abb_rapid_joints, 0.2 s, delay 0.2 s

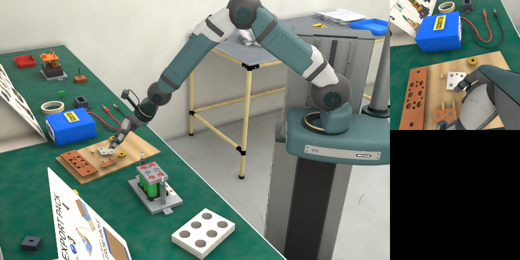R joints 88 44 99 0 88, 117 -653 68, 62 -44 -65, -78 -40 -47, 41, tips 15 11 121, 15 90 126, 6 44 74. Torso joints 657. Base. Camera 1242 -188 776, -87 -15 -48, -18 98 1
MoveAbsJ [88.0,43.6,99.5,0.3,88.4], vmax, fine, tool0;
g_MoveTo 41.1;
Set_thumb [15.4,10.7,120.7];
Set_index [15.3,90.0,126.2];
Set_middle [6.3,43.6,73.7];
Set_torso [656.6];
Set_base [0.0,0.0,0.0];

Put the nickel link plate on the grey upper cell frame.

MoveAbsJ [90.4,48.8,99.4,-18.3,77.0], vmax, fine, tool0;
g_MoveTo 40.0;
Set_thumb [15.4,9.3,116.3];
Set_index [15.4,83.6,115.4];
Set_middle [6.3,43.5,74.7];
